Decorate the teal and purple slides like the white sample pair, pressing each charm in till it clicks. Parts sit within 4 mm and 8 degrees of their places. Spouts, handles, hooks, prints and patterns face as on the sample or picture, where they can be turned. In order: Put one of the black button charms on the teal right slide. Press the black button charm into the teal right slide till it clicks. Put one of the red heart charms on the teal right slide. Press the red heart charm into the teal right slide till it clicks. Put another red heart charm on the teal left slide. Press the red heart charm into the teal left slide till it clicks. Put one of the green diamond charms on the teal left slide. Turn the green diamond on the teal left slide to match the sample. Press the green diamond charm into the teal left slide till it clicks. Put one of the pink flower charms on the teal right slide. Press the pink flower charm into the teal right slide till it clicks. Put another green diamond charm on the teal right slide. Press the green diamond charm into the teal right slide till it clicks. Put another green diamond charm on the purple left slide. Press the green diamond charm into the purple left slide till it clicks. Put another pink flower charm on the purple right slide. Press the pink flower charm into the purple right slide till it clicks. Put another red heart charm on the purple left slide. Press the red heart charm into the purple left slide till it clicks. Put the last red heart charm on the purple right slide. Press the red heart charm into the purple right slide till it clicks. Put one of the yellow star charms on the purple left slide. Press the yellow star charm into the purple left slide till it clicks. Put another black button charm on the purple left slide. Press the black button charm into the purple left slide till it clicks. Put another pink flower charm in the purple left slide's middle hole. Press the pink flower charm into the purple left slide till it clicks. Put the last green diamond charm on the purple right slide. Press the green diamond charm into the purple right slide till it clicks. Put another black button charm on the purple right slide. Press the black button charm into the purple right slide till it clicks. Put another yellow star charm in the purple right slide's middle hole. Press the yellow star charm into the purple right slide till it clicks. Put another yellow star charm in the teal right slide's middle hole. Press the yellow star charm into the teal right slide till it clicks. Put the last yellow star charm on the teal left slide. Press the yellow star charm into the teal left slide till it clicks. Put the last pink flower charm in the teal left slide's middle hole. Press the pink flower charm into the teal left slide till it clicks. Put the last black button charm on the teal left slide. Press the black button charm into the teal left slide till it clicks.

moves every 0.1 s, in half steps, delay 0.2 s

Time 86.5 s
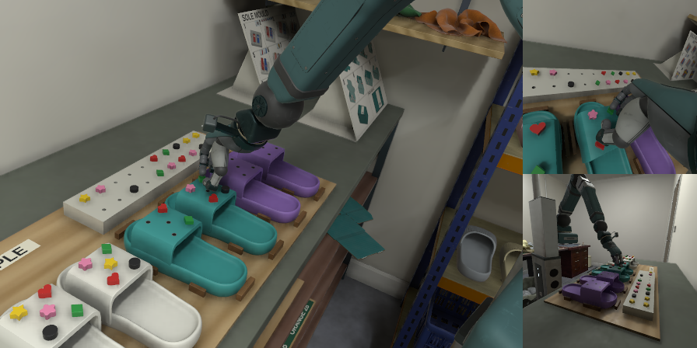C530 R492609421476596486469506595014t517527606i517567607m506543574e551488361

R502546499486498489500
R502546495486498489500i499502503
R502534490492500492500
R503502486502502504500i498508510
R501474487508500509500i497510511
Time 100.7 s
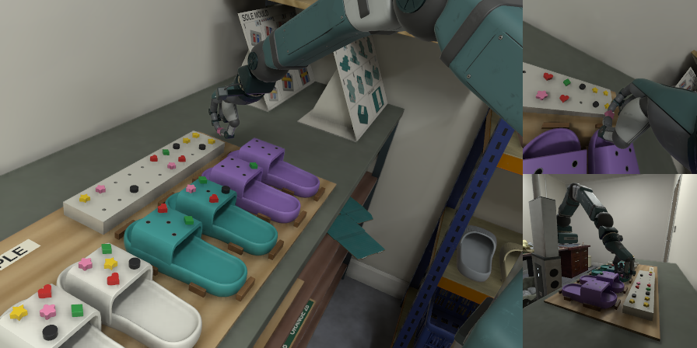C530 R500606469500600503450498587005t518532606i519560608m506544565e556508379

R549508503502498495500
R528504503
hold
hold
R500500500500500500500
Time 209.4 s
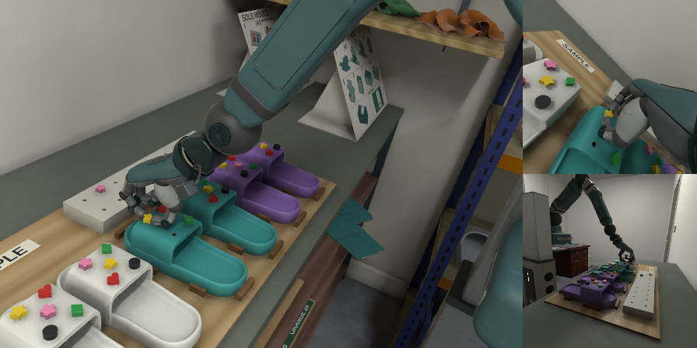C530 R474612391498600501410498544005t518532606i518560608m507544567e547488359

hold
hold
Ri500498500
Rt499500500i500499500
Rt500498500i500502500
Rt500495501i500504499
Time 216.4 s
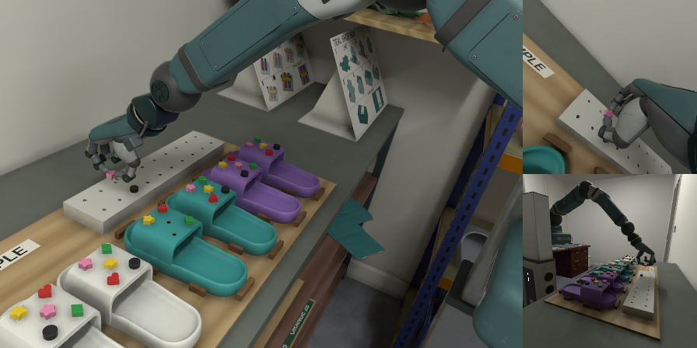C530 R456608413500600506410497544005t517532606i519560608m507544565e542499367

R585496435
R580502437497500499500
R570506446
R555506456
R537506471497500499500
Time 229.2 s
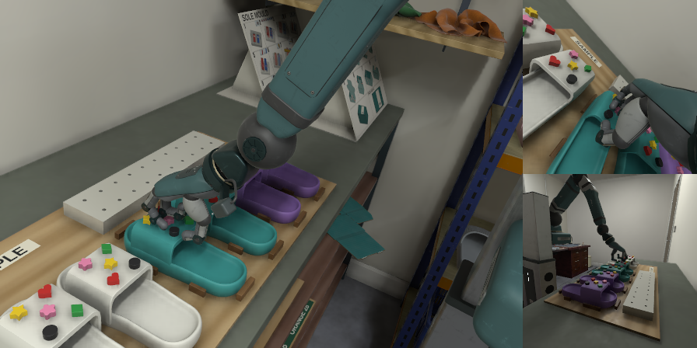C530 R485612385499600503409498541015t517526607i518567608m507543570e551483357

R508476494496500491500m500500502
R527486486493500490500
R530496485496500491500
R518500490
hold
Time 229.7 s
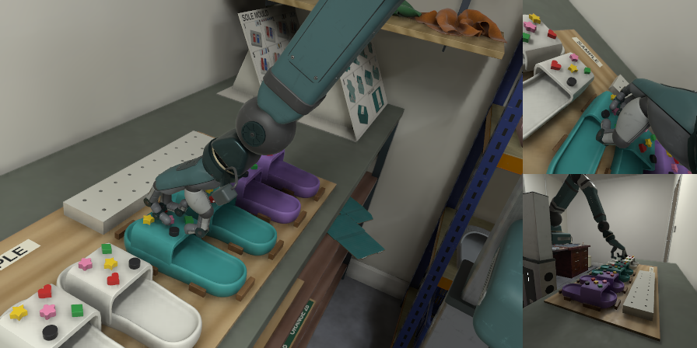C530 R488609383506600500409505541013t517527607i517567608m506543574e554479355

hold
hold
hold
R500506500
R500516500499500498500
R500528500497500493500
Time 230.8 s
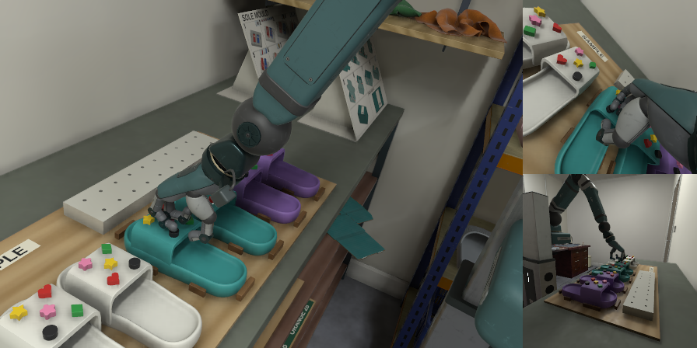C530 R488612383510599497409511541011t517527607i519562601m506543574e552481356

Ri498508509
Ri498509510
Ri497510511
Ri497512512
R509526496t499493499i496520511
R509506496t498486505i495533513
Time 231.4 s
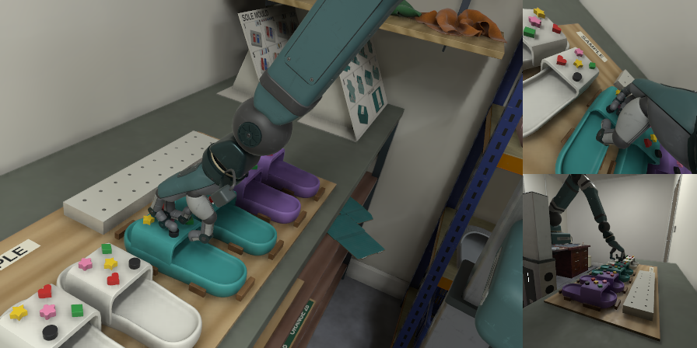C530 R489611383510600497410510541011t517527607i518563603m506543574e552481356

R508482499t498487505i495535511
R506462499499500498500t499491504i496533506
R513450499501500502500t499496501i498520500
R534428488503500507500i501492498
R553422477504500509500i502485498
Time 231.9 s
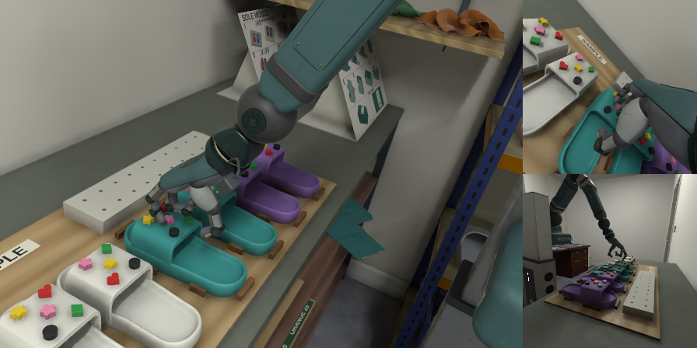C530 R490604382510599497409510541043t515513611i513599614m506543574e558476353

R563438470504502509500i502486499
R563458470504502509500i501493499
R554474474504502509500
R540484481503500507500
R521494489502500504500
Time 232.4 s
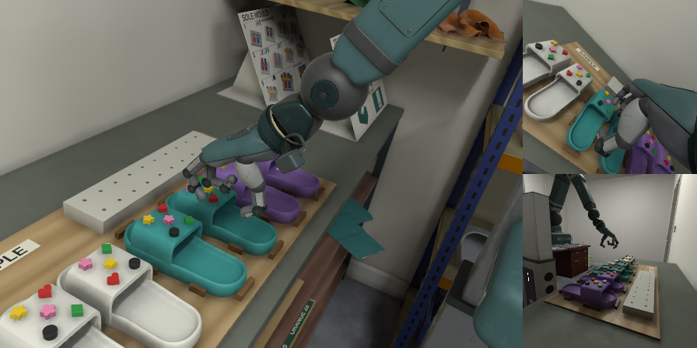C530 R505589375501600501409500542036t515512611i515582613m506543574e577464344

hold
hold
hold
hold
hold
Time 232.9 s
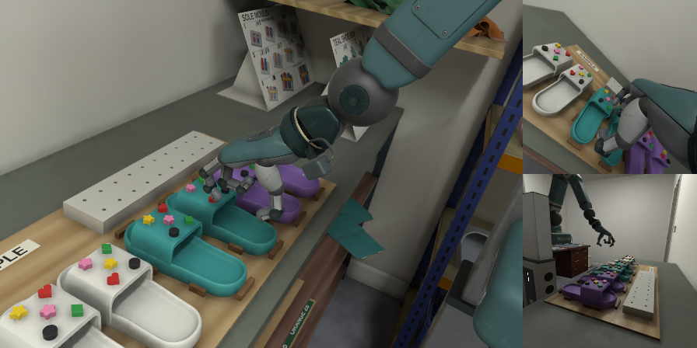C530 R507589374499600502410498543036t515512611i515582613m506543574e579463343

hold
hold
hold
hold
hold
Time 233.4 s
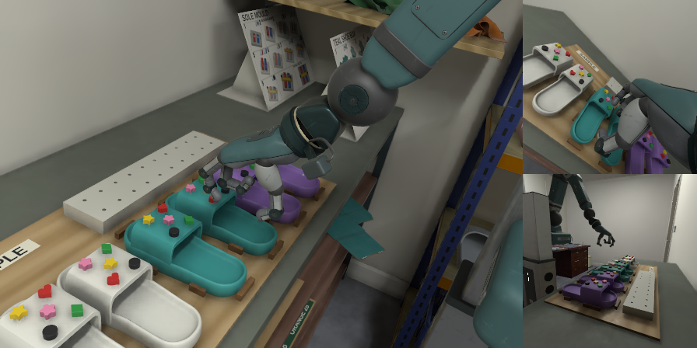C530 R507589374499600502410498543036t515512611i515582613m506543574e579463343

hold
hold
hold
hold
hold
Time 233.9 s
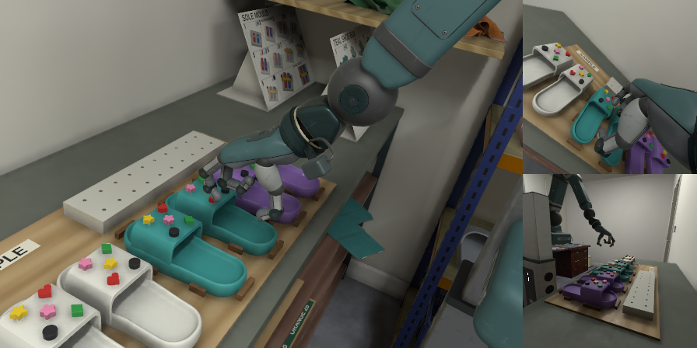C530 R507589374499600502410498543036t515512611i515582613m506543574e579463343

done
